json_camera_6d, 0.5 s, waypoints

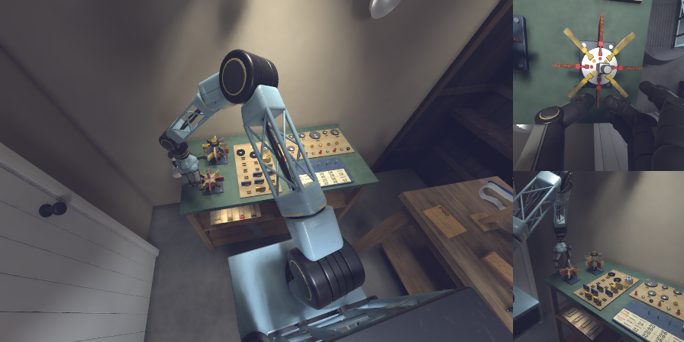R -313 42 982, 14 65 75, 17 73 -66, 16, tips 0 -19 176, 30 79 178, 0 21 178, -30 19 178. Camera 903, 0 -62 -79
{"arm": {"position": [-0.313, 0.042, 0.982], "rotation": [0.976, -0.216, 0.007, 0.166, 0.732, -0.660], "gripper": 0.016, "thumb": [0.000, -0.019, 0.176], "index": [0.030, 0.079, 0.178], "middle": [0.000, 0.021, 0.178], "ring": [-0.030, 0.019, 0.178]}}

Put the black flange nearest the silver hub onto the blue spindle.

{"arm": {"position": [-0.272, -0.039, 0.935], "rotation": [0.972, 0.102, -0.214, -0.219, 0.728, -0.650], "gripper": 0.016, "thumb": [0.000, -0.020, 0.176], "index": [0.030, 0.079, 0.178], "middle": [0.000, 0.020, 0.178], "ring": [-0.030, 0.019, 0.178]}}
